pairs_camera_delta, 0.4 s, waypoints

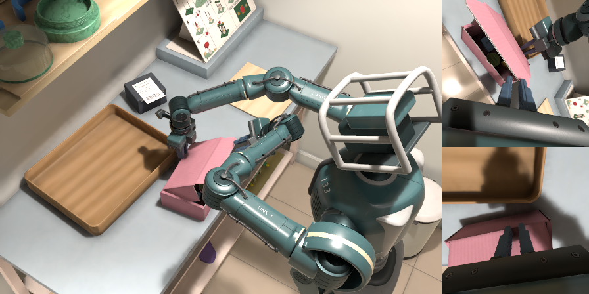R -126 18 1718, -1 63 78, 40 -71 58, 14. L 56 -3 1589, -66 24 71, -17 -97 17, 14. Base. Camera 2290, 1 -63 -77

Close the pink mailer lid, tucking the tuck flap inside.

R: position x=+1 y=+4 z=+3 rotation rx=-0.1 ry=+0.2 rz=-0.3 | L: position x=-2 y=+20 z=+25 rotation rx=+2.3 ry=-4.2 rz=+3.6 | base forward=+0 left=+0 turn_left=+0.0
